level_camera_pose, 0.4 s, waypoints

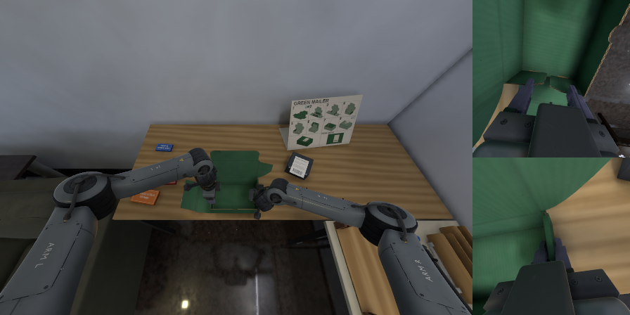R 107 781 295, 0 87 50, 100 0 0, 18. L -115 740 265, 1 100 2, 1 2 -100, 68. Base. Head 0 57. Camera 827, 0 84 54, 100 0 0
R527695324500587550600500500018 L471685316501600502501502400068 B500500500 E500500

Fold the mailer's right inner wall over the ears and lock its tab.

R527695324500587550600500500008 L471688316500600501501501400069 E501500
